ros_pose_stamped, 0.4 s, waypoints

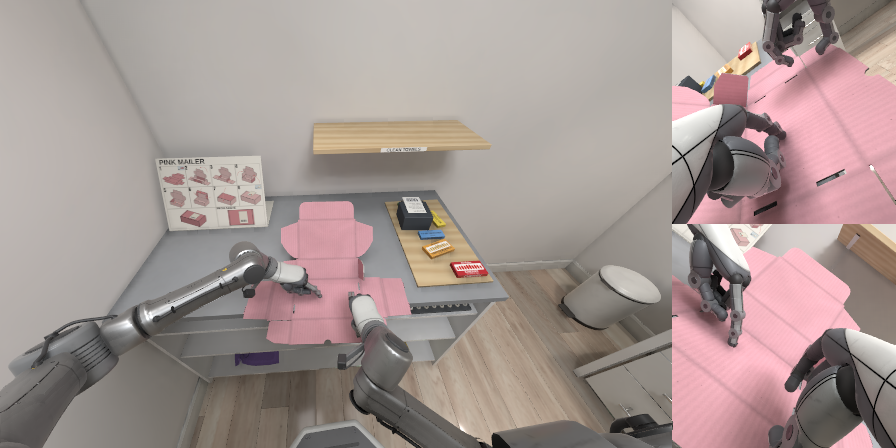R 432 -99 35, 30 4 -95, 95 4 30, 24, tips 15 23 122, 17 79 124, 7 47 80, -11 43 71. L 535 65 7, -1 -6 -100, -4 100 -6, 0, tips 27 -85 102, 31 -119 131, 5 -44 70, -11 -41 63. Base. Head -7 42. Camera 135 -10 681, 73 -9 -67, -12 -99 0
right_pose: {position: {x: 0.4318, y: -0.0988, z: 0.0348}, orientation: {x: 0.683, y: 0.714, z: 0.119, w: 0.097}}
right_gripper: {position: 0.0238}
right_thumb: {thumb_x: 0.0151, thumb_y: 0.0229, thumb_z: 0.1223}
right_index: {index_x: 0.0168, index_y: 0.0786, index_z: 0.1237}
right_middle: {middle_x: 0.0067, middle_y: 0.0471, middle_z: 0.0801}
right_ring: {ring_x: -0.0110, ring_y: 0.0433, ring_z: 0.0712}
left_pose: {position: {x: 0.5354, y: 0.0652, z: 0.0067}, orientation: {x: 0.022, y: -0.999, z: 0.031, w: 0.004}}
left_gripper: {position: 0.0000}
left_thumb: {thumb_x: 0.0272, thumb_y: -0.0854, thumb_z: 0.1018}
left_index: {index_x: 0.0309, index_y: -0.1188, index_z: 0.1312}
left_middle: {middle_x: 0.0054, middle_y: -0.0440, middle_z: 0.0697}
left_ring: {ring_x: -0.0109, ring_y: -0.0411, ring_z: 0.0631}
base: {forward: 0.0000, left: 0.0000, turn_left: 0.000}
head: {pan: -0.120, tilt: 0.739}

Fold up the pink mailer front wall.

right_pose: {position: {x: 0.3915, y: -0.0460, z: 0.0114}, orientation: {x: 0.669, y: 0.720, z: 0.138, w: 0.124}}
right_gripper: {position: 0.0239}
right_thumb: {thumb_x: 0.0150, thumb_y: 0.0230, thumb_z: 0.1223}
right_index: {index_x: 0.0167, index_y: 0.0786, index_z: 0.1237}
right_middle: {middle_x: 0.0066, middle_y: 0.0468, middle_z: 0.0810}
right_ring: {ring_x: -0.0108, ring_y: 0.0434, ring_z: 0.0717}
left_pose: {position: {x: 0.5346, y: 0.0675, z: 0.0001}, orientation: {x: 0.022, y: -1.000, z: 0.014, w: 0.004}}
left_thumb: {thumb_x: 0.0271, thumb_y: -0.0853, thumb_z: 0.1018}
left_index: {index_x: 0.0302, index_y: -0.1077, index_z: 0.1347}
left_middle: {middle_x: 0.0055, middle_y: -0.0439, middle_z: 0.0689}
left_ring: {ring_x: -0.0109, ring_y: -0.0411, ring_z: 0.0630}
base: {forward: 0.0001, left: -0.0001, turn_left: 0.000}
head: {pan: -0.117, tilt: 0.740}
